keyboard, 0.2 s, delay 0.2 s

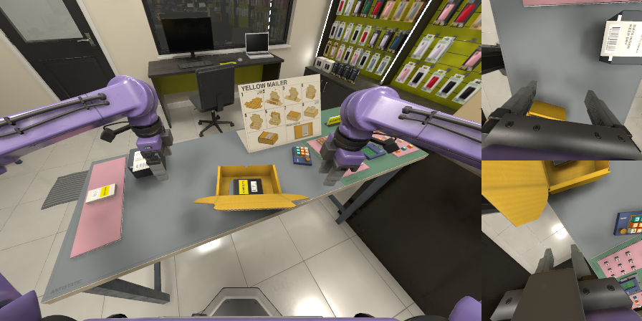R 252 368 294, 0 100 0, 4 0 100, 36. L -236 363 339, -3 100 0, -20 -1 98, 94. Base. Head 0 46. Camera 531, 0 72 70, 100 0 0

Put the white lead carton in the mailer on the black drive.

L> a61 f16 s3 q3 l1
